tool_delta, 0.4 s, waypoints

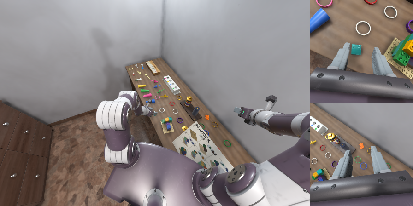R 482 488 306, 23 70 67, 94 0 -33, 43. L -11 814 508, 50 75 44, 66 -1 -75, 52. Base. Camera 907, 0 80 60, 100 0 0

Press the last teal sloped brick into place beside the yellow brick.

R500500500 L481494518509497492500 B500500500
